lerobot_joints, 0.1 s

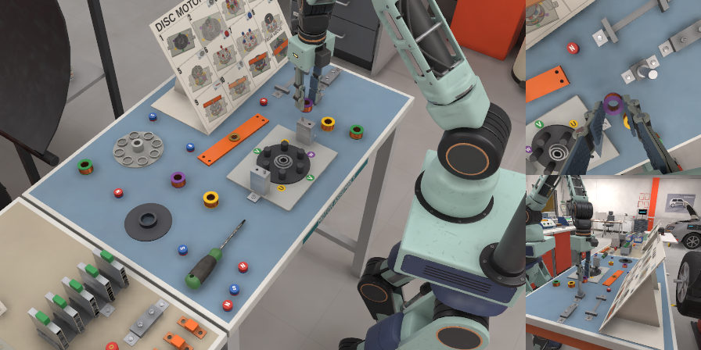R joints 6 36 -36 110 30 44 -29, 410 -264 70, 0 0 -100, -50 -87 0, 33. Torso joints 389. Base. Camera 122 829 1039, 23 -63 -75, -94 -35 1
{"j1.pos": 6.1, "j2.pos": 35.7, "j3.pos": -36.3, "j4.pos": 109.8, "j5.pos": 29.7, "j6.pos": 44.2, "j7.pos": -29.3, "grip.pos": 24, "t1.pos": 389.2, "forward.pos": 0.0, "left.pos": 0.0, "turn_left.pos": 0.0}

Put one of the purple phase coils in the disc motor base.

{"j1.pos": 1.5, "j2.pos": 30.1, "j3.pos": -39.6, "j4.pos": 111.2, "j5.pos": 25.6, "j6.pos": 47.6, "j7.pos": -24.4, "grip.pos": 18, "t1.pos": 389.3, "forward.pos": 0.0, "left.pos": 0.0, "turn_left.pos": 0.0}
